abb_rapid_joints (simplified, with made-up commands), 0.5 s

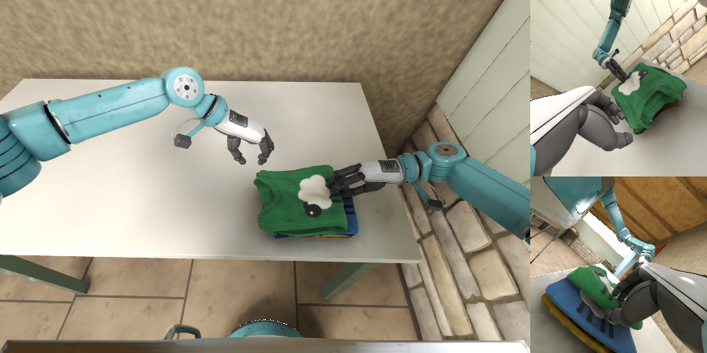R joints 43 47 -53 73 139 -69 -102, 448 -182 867, -1 62 -79, -1 79 62, 25, tips 15 27 125, 21 67 125, 4 67 126. L joints 79 28 -84 82 102 -54 -45, 505 32 919, 1 -7 -100, -3 100 -7, 28, tips 15 -25 125, 21 -68 125, 4 -68 125. Torso joints 317. Base. Head 0 54. Camera 138 0 1362, 58 0 -81, 0 -100 0
T_ROB_R: MoveAbsJ [43.1,46.9,-53.1,73.0,138.8,-69.3,-101.5], v10, fine, tool0;
T_ROB_R: g_MoveTo 25.4;
T_ROB_R: Set_thumb [15.2,26.7,124.7];
T_ROB_R: Set_index [21.3,66.9,125.4];
T_ROB_R: Set_middle [4.3,67.2,125.5];
T_ROB_L: MoveAbsJ [79.0,28.1,-83.5,82.1,102.2,-53.6,-44.8], v10, fine, tool0;
T_ROB_L: g_MoveTo 27.8;
T_ROB_L: Set_thumb [15.2,-25.2,124.6];
T_ROB_L: Set_index [20.8,-67.7,125.4];
T_ROB_L: Set_middle [4.1,-68.3,125.3];
Set_torso [316.8];
Set_base [0.0,0.0,0.0];
Set_head [0.1,54.5];

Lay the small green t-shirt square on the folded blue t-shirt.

T_ROB_R: MoveAbsJ [42.8,46.3,-53.2,72.7,138.3,-68.8,-101.8], v20, fine, tool0;
T_ROB_R: g_MoveTo 23.9;
T_ROB_R: Set_thumb [15.3,29.5,124.7];
T_ROB_R: Set_index [21.3,64.4,125.4];
T_ROB_R: Set_middle [4.3,64.7,125.5];
T_ROB_L: g_MoveTo 27.9;
T_ROB_L: Set_thumb [15.4,-25.0,124.6];
T_ROB_L: Set_index [20.8,-67.9,125.5];
T_ROB_L: Set_middle [4.1,-68.4,125.2];
Set_base [0.0,0.2,0.0];
